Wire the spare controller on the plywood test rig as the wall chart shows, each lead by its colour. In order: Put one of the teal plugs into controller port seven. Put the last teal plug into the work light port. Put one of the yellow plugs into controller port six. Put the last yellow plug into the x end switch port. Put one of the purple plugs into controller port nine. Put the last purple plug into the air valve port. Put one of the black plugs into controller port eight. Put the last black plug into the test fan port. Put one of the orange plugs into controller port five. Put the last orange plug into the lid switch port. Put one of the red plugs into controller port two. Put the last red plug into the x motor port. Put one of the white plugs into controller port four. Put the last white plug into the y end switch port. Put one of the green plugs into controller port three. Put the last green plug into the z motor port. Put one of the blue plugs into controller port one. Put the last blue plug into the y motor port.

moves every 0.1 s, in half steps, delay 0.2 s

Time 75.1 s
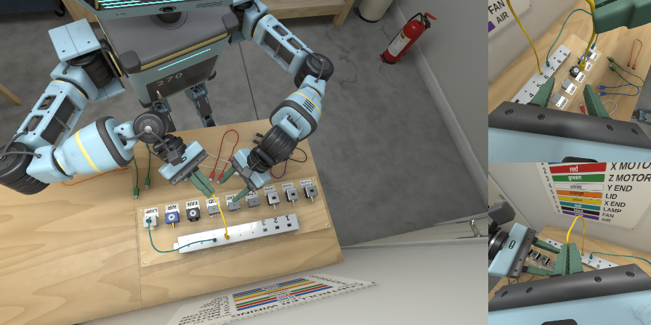C570 R491668288563550440431500427003e385654297 L502691296446575462444501583056e566666384

hold
L500500500
hold
hold
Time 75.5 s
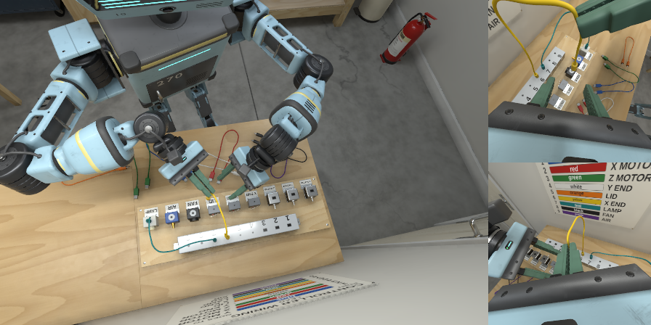C570 R491668288563550440431500427003e385654297 L500690297443574465448501585056e566667383

L491504496501500506492
L480508491501500513484
L465516483501500520500
L456518476500498524500
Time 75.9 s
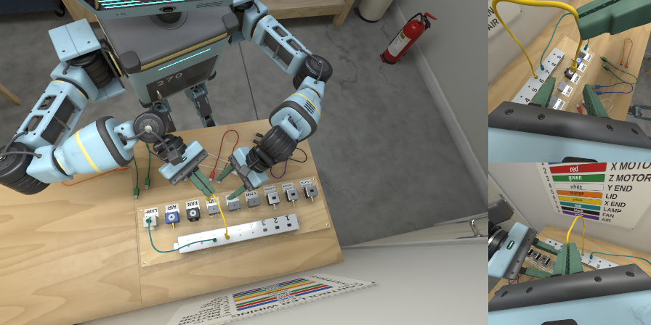C570 R491668288563550440431500427003e385654297 L499691296441573465448499585046e566667383

L456518476501498520500
L460514480500500514500e477518484
L471510485
L484506491
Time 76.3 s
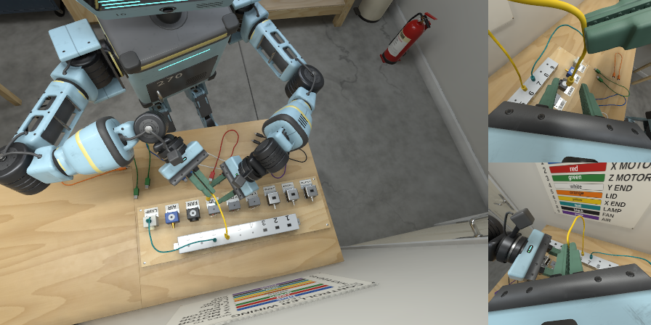C570 R491668288563550440431500427003e385654297 L490694291431563465448490585040e561675380

L493502495
hold
hold
L502500501500500500460
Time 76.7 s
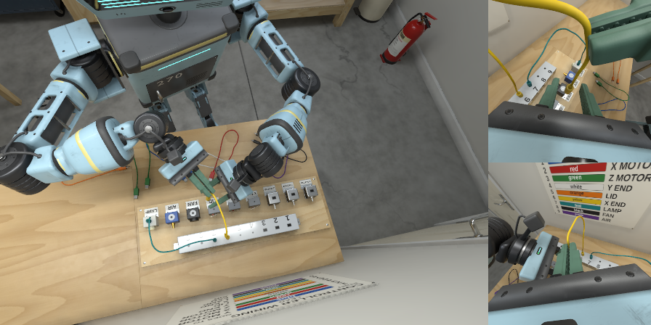C570 R491668288563550440431500427003e385654297 L487695290430562465448490585040e559675378

hold
L500500500
hold
hold
hold
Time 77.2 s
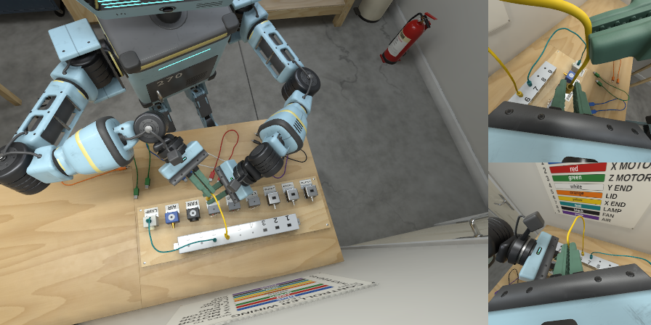C570 R491668288563550440431500427003e385654297 L487695290430562465448490585013e559675378

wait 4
R502498501500500500521
R500496503 L503500500500498500500
R490492510502500501500 L518500503502492497500
R477490516504498505500 L535502505505482493500
R454498514509498511500 L564508510505470489500
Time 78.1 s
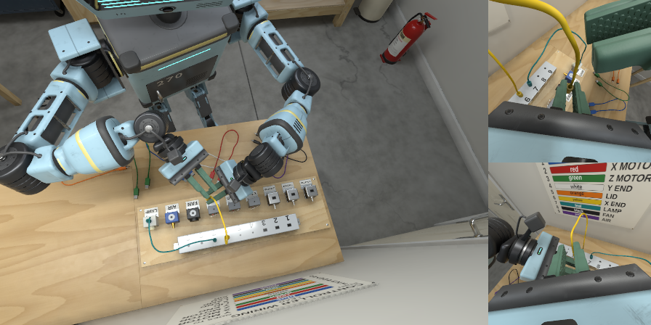C570 R491668289563550440431500427023e385654297 L487695290430562464448490585012e559675378

R436512504516498519500 L587516515506460487500
R432536486520496524500 L597522514504456488500e559476556
R436558470522494525500e443512519 L596534513501454491500e551482555
R435572464523496526500 L588548510499454492500
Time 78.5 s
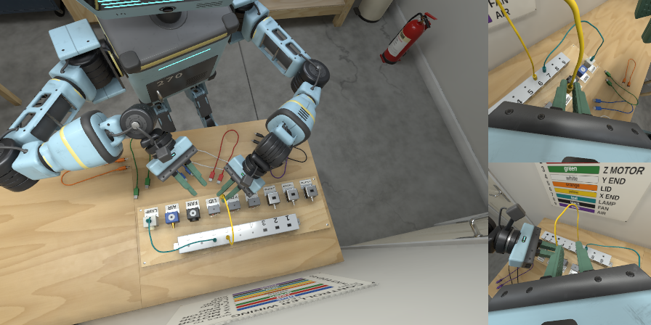C570 R482668291559559445432499427024e378653299 L500697292443568453430491571012e567672385

R437572468522496525500 L578558511497454493500
R447572478521494522500 L565574509495458497500
R460562484520496521500 L551580504491462499500
R477546491514498515500 L532578503493472500500
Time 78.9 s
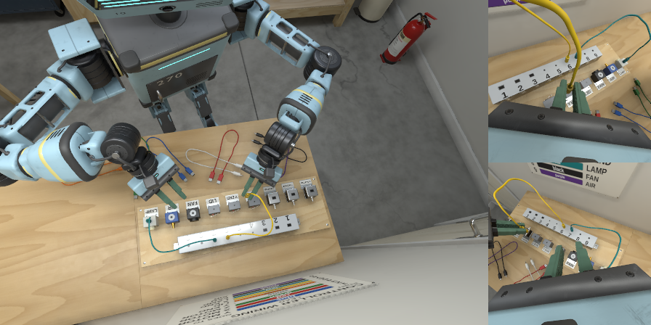C570 R468682284548577458435499424024e367657303 L519707295467570437410497544012e577671396

R490532498509498509500 L519570501496482499500
R496516499504498505500 L508550499
L503532500498498499500
hold
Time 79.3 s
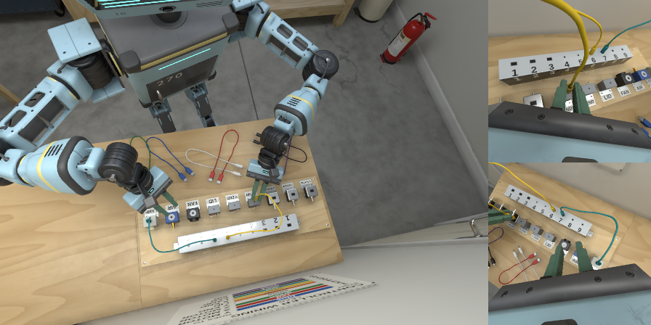C570 R462692282540586468438500422024e365660304 L527723296482567428403499524012e578681400

hold
L500500500
hold
hold
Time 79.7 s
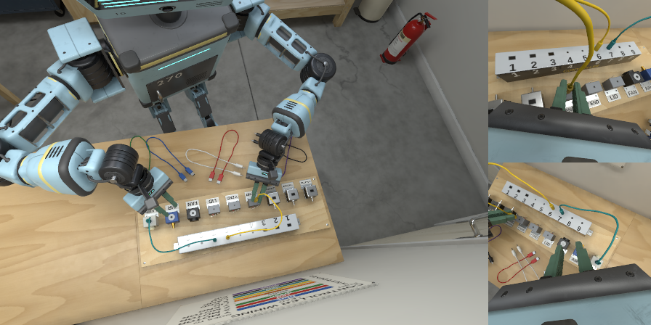C570 R462693282539586469438500422024e365660303 L527727296483567428403499523012e578684401

hold
hold
hold
L499502502
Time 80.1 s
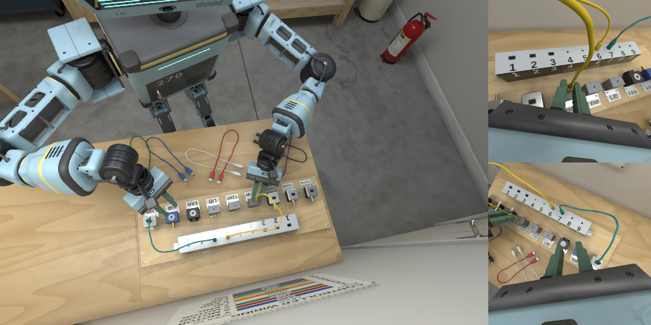C570 R462693282539586469438500422024e365660303 L527728296483567428403499523012e578684401

L499506502
L499510502
L500510500
L500508500
L500508500
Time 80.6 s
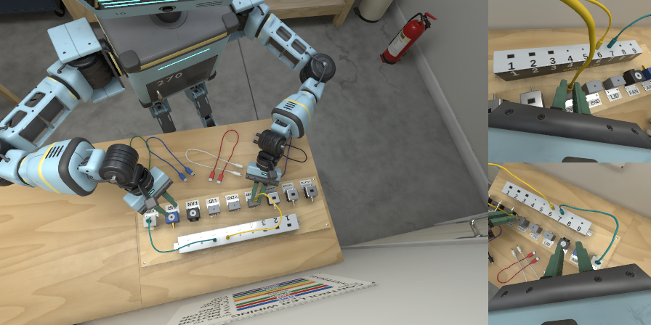C570 R462693282539586469438500422024e365660303 L527729296483567428403500523012e578684401

L500510500
L500510500
hold
L500504500501498498500
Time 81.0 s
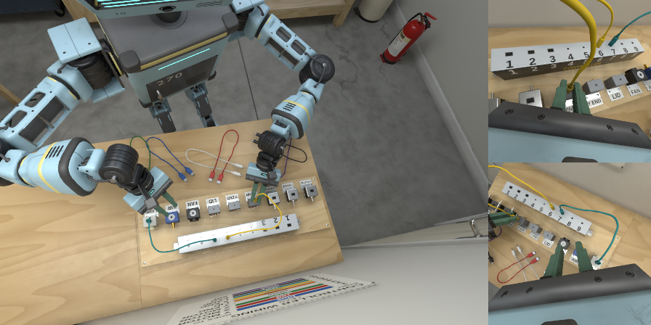C570 R462693282539586469438500422024e365660303 L527731296482567428403500523012e577685401

L500504500
hold
R500500500 Le502494497
L500508500
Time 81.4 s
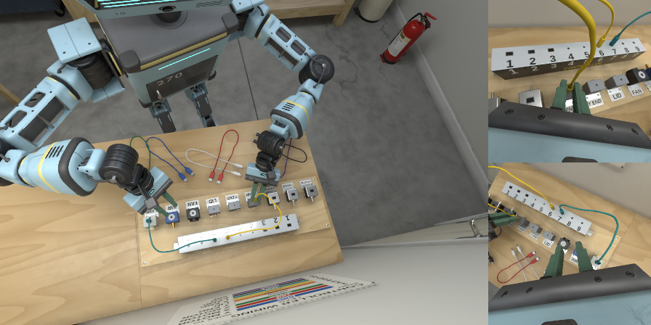C570 R462693282539586469438500422024e365660303 L527731296484567427403500522012e577686401

L500514500503500500500
L500520500
L500522500504500501500
L500526500
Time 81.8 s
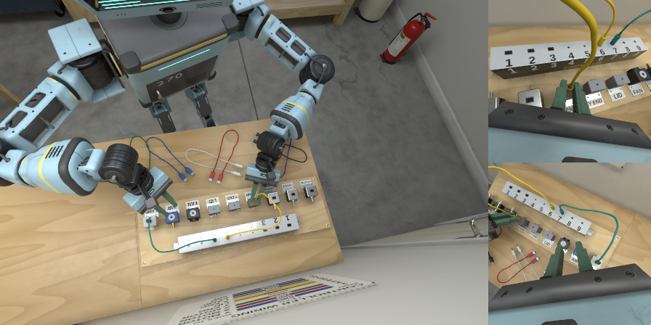C570 R462693282539586469438500422024e365660303 L527732296484567428403500522012e577685400

L500530500
L500528500
hold
L500512500503500500500
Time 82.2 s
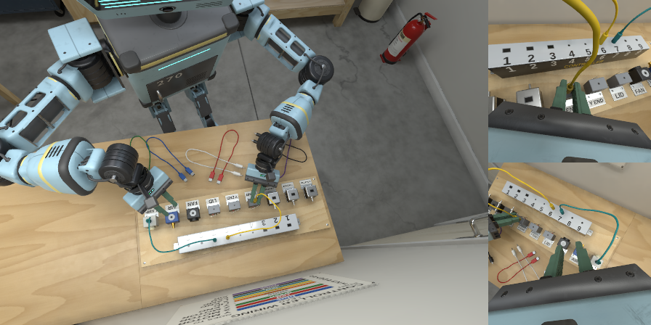C570 R462693282539586469438500422024e365660303 L527733296483567428403500523012e577686400

L500506500
L500504500
hold
L500504500500500500500
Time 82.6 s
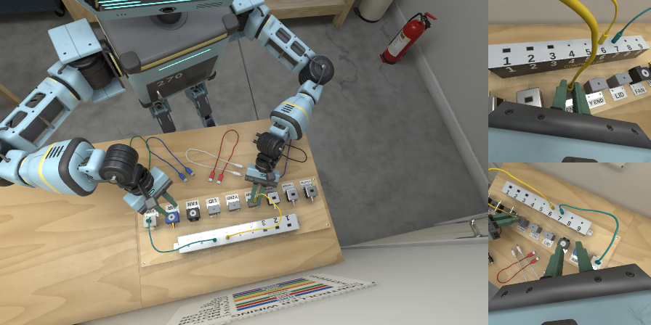C570 R462693282539586469438500422024e365660303 L527733296483567428403500523012e577687401

hold
hold
L500504500502500501518
hold
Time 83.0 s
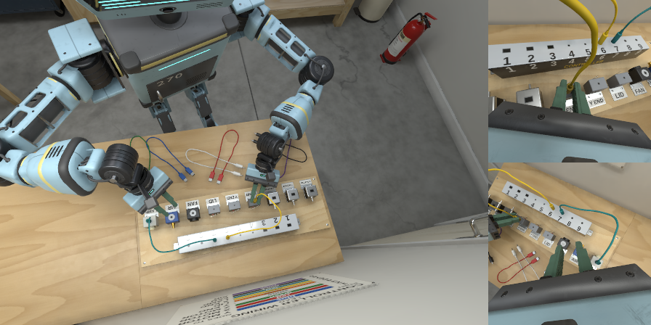C570 R462693282539586469438500422024e365660303 L527733296483567428403500523012e577687401

hold
L500498500
L500496503
L504488512501498498500
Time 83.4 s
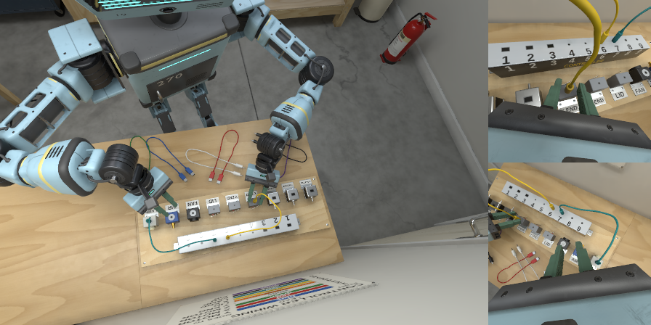C570 R462693282539586469438500422024e365660303 L527734296483567428403500523030e577687401

L509476526503496500500
L522458549507494500503
L536446567512490501506e534456548
L547442572513486502500e535450554
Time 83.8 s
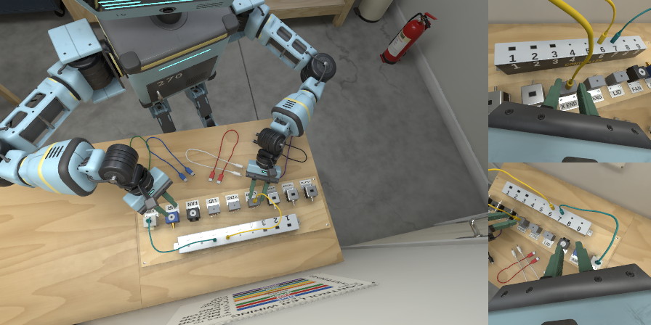C570 R462693282539586469438500422024e365660303 L528730300485568429402500521030e579685402

L554444572516484501503e533452557
L559448573516482501500e529456559
L561444570514482500500
L563446571516480499500
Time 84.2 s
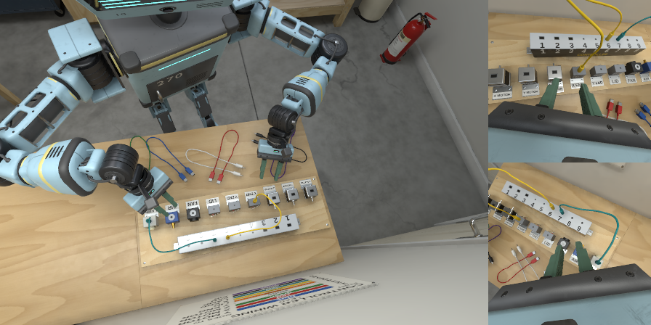C570 R462693282539586469438500422024e365660303 L539717315491575435401497510039e586676414

L564446569516480499500
L566448570516482499500
L564450569513482499500
L559452563513482499500e505468552
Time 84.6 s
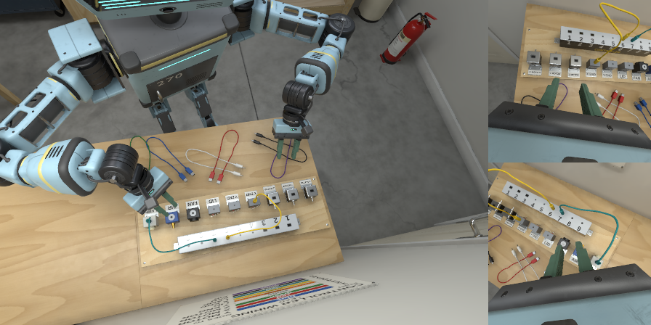C570 R462693282539586469438500422024e365660303 L553705330501582442400497495039e591667427

L551458553511484498500e504472547
L537470538508488499500
L521484522506492499500
L510492510
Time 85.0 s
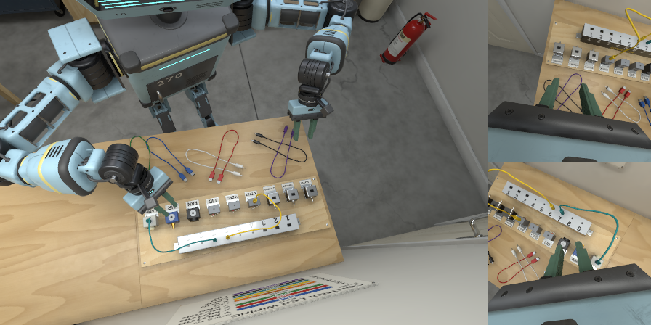C570 R462693282539586469438500422024e365660303 L565696343508586449402499483039e592661439

hold
hold
hold
B500502497
B501507490
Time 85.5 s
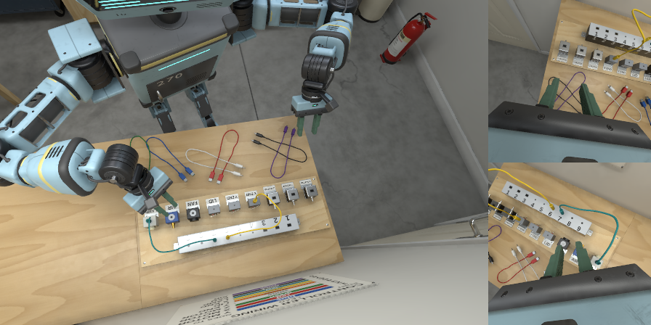C570 R462693282539586469438500422024e365660303 L566694345510587451402500480039e592660442

B503513480
L504502501 B504520470
B506526462
B507530455
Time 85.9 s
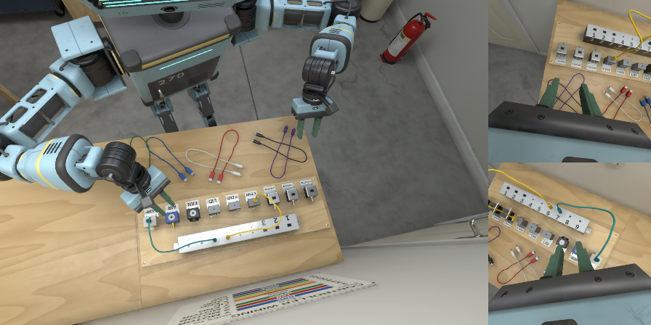C570 R460693283538586467435500424024e364660307 L567694342508587451401500484039e595660438

B507532451
B507533450
B508533451
B507531454
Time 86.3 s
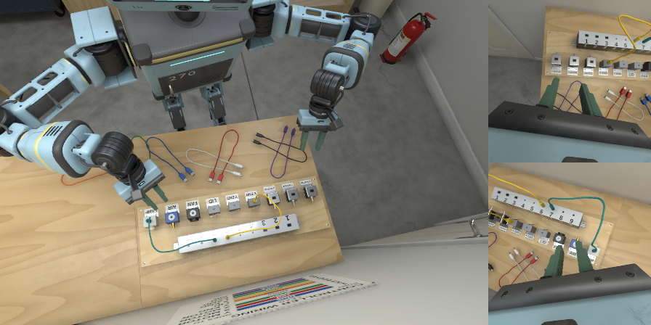C570 R454693287533586462425500434024e362660323 L568694330501587450400500498039e608660423

B506527459
B505522466
B503516476
B502509486
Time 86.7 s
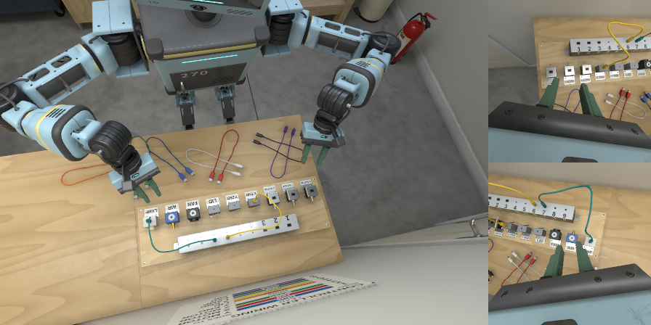C570 R449693291528586458417500445024e363660340 L568694319494587451401500511039e620660405

hold
hold
hold
hold
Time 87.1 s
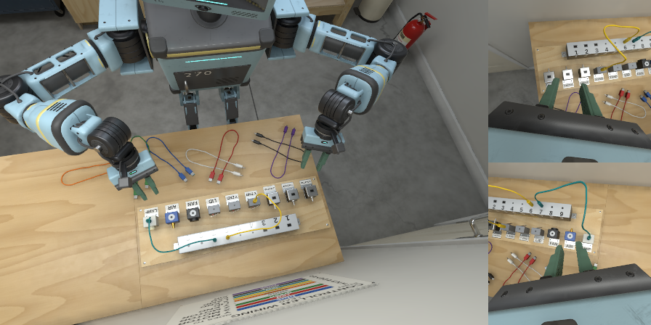C570 R447693292526586457415500448024e363660346 L567694316492587451401500515039e624660398

hold
hold
hold
hold
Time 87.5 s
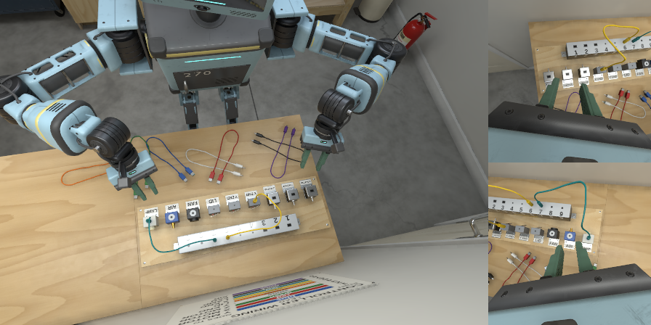C570 R447693292526586457415500448024e363660345 L567694316492587451401500515039e623660398

R510494507499510502513 L500512514506500499494
R521488515497522500526 L500528532511502498489
R539478527494536501500 L499552553519504494500
R553470539489550502509 L497570574527506492494
R560466544484558501500 L497578581531506495500
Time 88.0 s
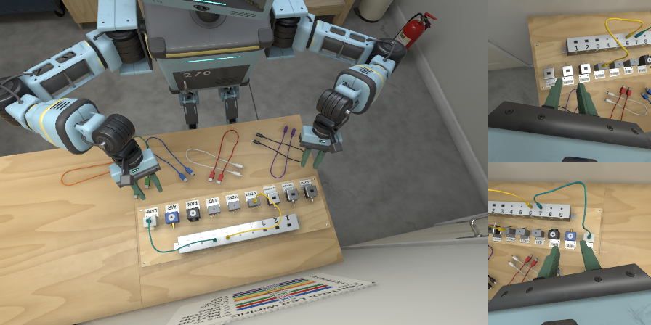C570 R449692294522586454411499454047e365659343 L566697319493589454401500515028e624661399

R561466542484558499500e606450442 L497582581531506495500
R554468538483550496500e602432462 L497582578532506493500
R543472533483542496500e590426480 L497582574532506493500
R529480525485530497500e567442491 L498578562528504495500e500518500
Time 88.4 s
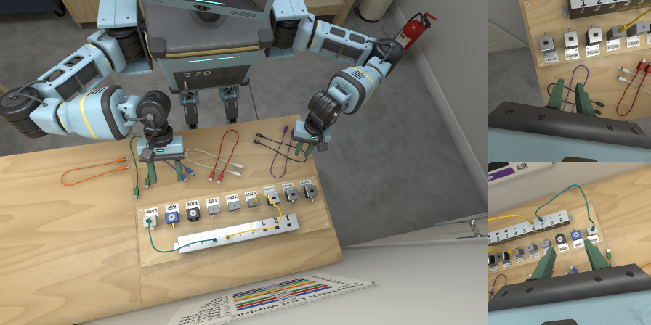C570 R461685303501581441400497493056e384651331 L566713336496597474402501520022e625665402

R519488515490518498500e543462498 L500570546524504497500e498516496
R508496506497508498500 L499550526517504497500
L498534513511502498500
L498514503
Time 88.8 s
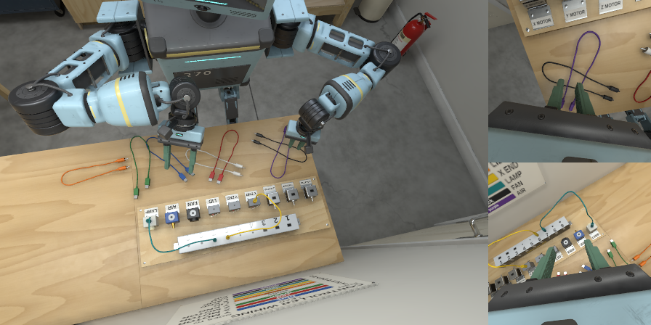C570 R468680308489574434401500517056e399638329 L565730349499600495403500524022e625669402

R500500500 L500504500
hold
hold
hold
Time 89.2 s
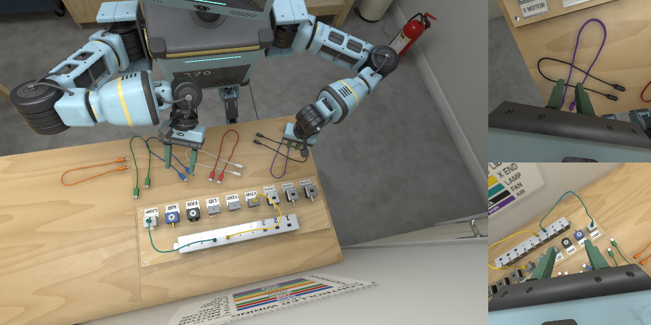C570 R468680308488574434402500518056e400638329 L565734351500600500403500525022e624671400

L500510500
L500522503
L502540504501502498500
L502552504
L500554503500500500500
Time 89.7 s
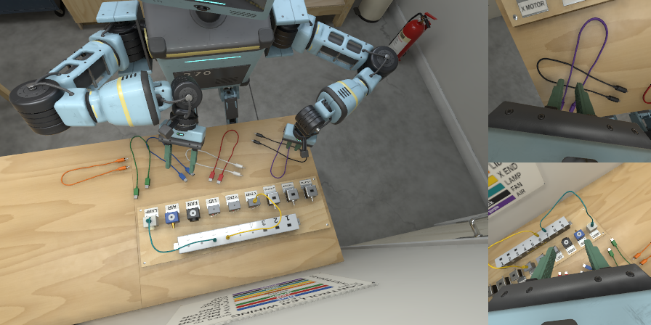C570 R468680308488574434402500518056e400638329 L565737351500600500403500525022e624672400

L500546503
L500534500
L500520500
L500508500
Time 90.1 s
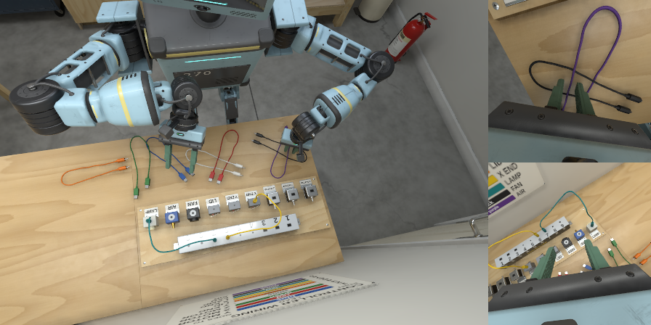C570 R468680308488574434402500518056e400638329 L566748352500600500403500525022e624676400

L500506500500500500478
hold
hold
hold
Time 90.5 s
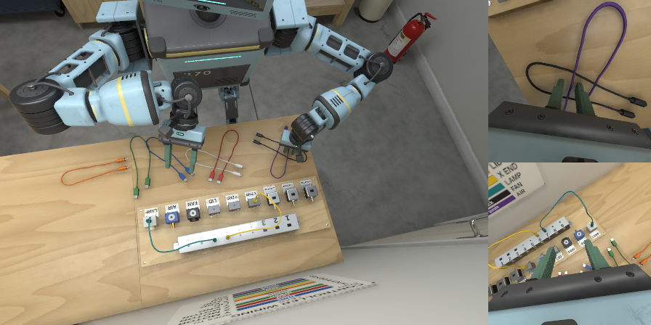C570 R468680308488574434402500518056e400638329 L565750352500600500403500525021e624677400

L500504500
L500488500
L498466499
L495434494496502502500e507468505
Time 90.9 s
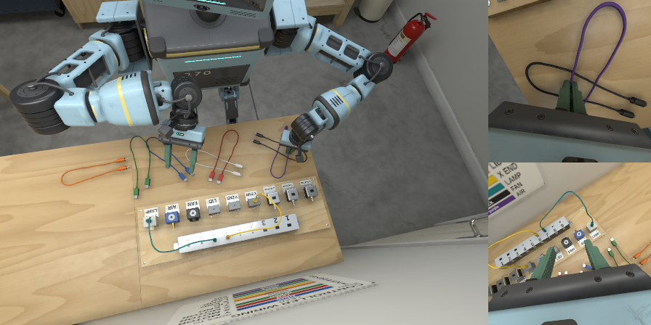C570 R468680308488574434402500518056e400638329 L565750352500600500403500525002e624677400

L488410489491504506500
L480402483484508513500
L476402478479512517500
L474404477475514519500
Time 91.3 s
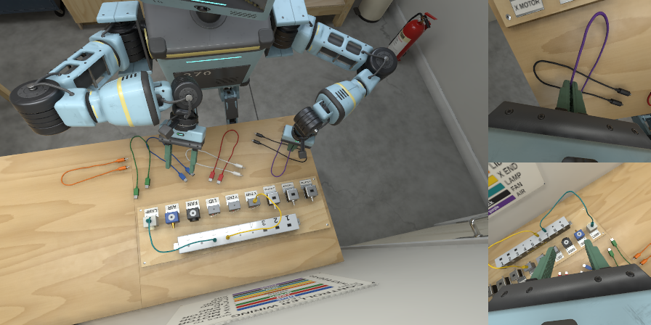C570 R468680308488574434402500518056e400638329 L564737351498600497404499527002e625672401

L471404475472514519500
L472404473473512518500e507472522
L472404473473512518500
L472402473471512517500
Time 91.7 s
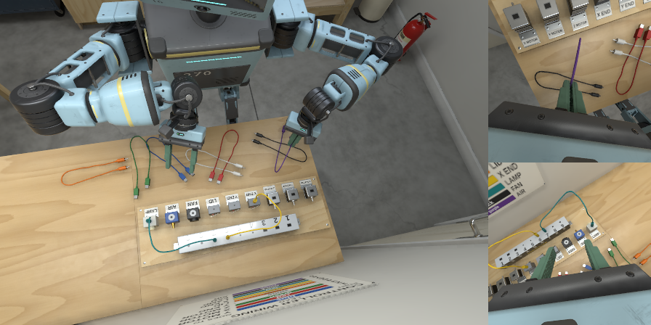C570 R468680308488574434402500518056e400638329 L559716345484596479407492536002e627666407

L474402474471512517500
L476400478470512515500
L479400481470510515500
L483398483470510515500e503484517
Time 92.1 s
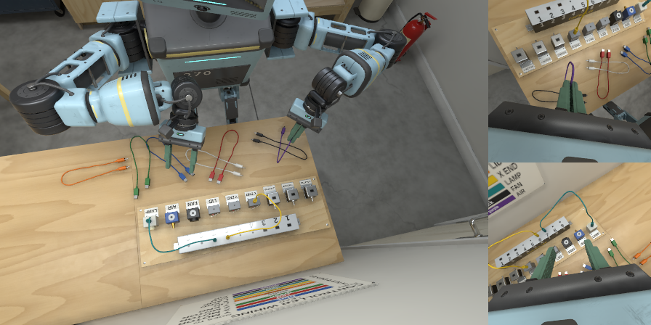C570 R468680308488574434402500518056e400638329 L553694340470587462412490546002e627661410

L484396484468510514500e503484517
L486394488468510514500e501482516
L488398489469510513500
L491406491470508511500
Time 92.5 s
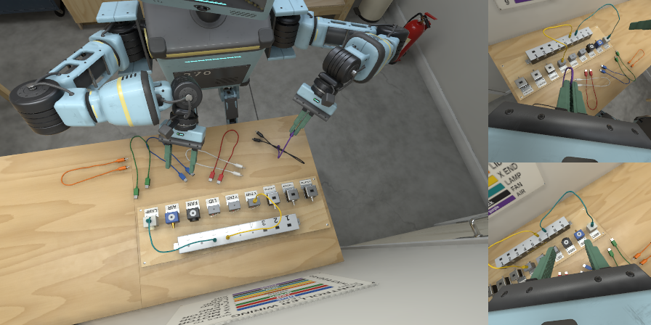C570 R468680308488574434402500518056e400638329 L549672336458573446417493555002e628658413

L493418495473506511500
L497444498480504508500
L498466499488504506500
L501484498493502503500
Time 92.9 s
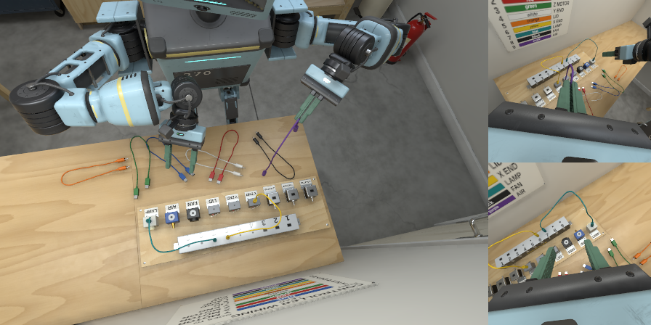C570 R468680308488574434402500518056e400638329 L547651334449555435421499561002e628656414

L501496498
L500500500
hold
hold
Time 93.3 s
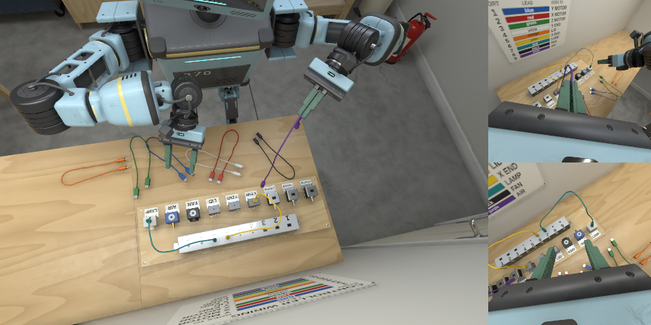C570 R468680308488574434402500518056e400638329 L547647333446550432422501562002e628656415

hold
hold
hold
hold
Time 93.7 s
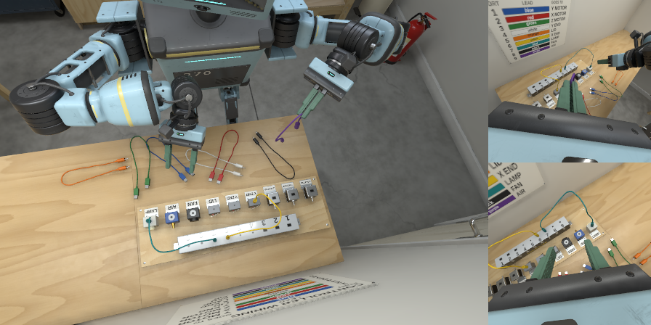C570 R468680308488574434402500518056e400638329 L547647334446550432422501562002e628656415

hold
hold
hold
hold
